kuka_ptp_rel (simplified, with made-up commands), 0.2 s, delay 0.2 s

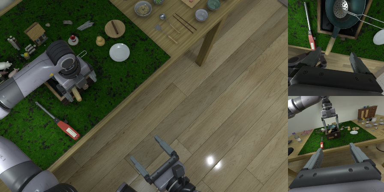R joints 62 12 -84 118 -152 34 39, 305 184 171, 16 95 -26, 99 -16 -1, 85. L joints 111 94 -104 106 -83 98 98, 328 486 137, -3 -10 -99, 100 -10 -2, 91. Torso joints 319. Camera 208 116 1058, 24 20 -95, 64 -77 0

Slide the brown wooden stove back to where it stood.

L: PTP_REL {A1 1.40, A2 -1.64, A3 2.86, A4 -0.20, A5 2.03, A6 3.68, A7 2.25}
